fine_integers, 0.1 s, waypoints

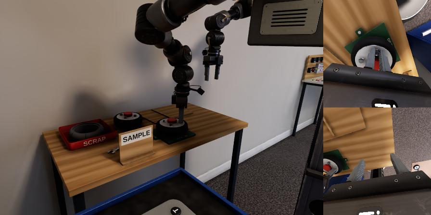R 440 -299 1066, 0 0 -100, -26 -96 0, 70. L 429 17 915, 0 0 -100, -53 85 0, 13. Base. Camera -46 770 1255, 59 -75 -30, -79 -62 1
43998,-29934,106639,31130,-4175,-4,7015,42862,1722,91456,-8640,30195,1,1259,0,0,0

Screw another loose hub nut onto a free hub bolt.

44001,-29945,106647,31112,-4218,133,7015,42870,1721,91554,-913,31398,-2,1857,-1,0,-13
